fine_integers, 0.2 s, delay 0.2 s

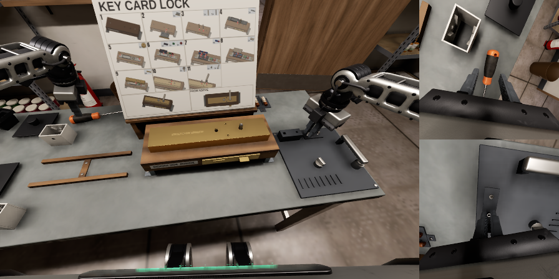R 477 -362 24, 0 0 -100, -90 -44 0, 8. L 572 458 69, 8 30 -95, 95 28 16, 46. Base. Head -1 53. Camera 115 -2 468, 60 -1 -80, -2 -100 0
47685,-36182,2379,-26608,16673,-61,762,57214,45831,6887,-17658,-24105,-4440,4576,0,0,0,-224,9221

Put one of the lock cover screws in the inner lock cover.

47671,-36166,2385,-26600,16669,-61,0,57393,46075,5214,-17476,-24197,-4614,4576,-14,-3,4,-229,9218
